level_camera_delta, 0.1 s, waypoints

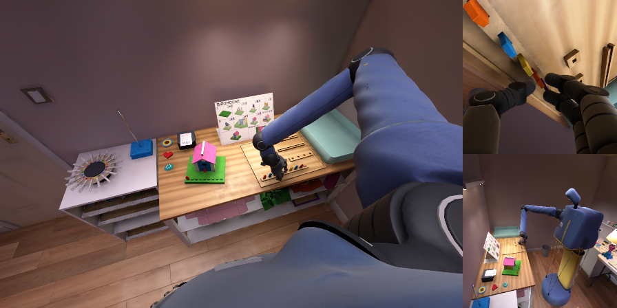R 301 843 568, 46 84 28, 21 -42 88, 13, tips 0 -18 176, 15 17 178, -15 16 178. Base. Head -22 50. Camera 905, 0 77 64, 100 0 0

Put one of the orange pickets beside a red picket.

R500500500500501499490t500506500i500495500m500495500 B500500499 E501498
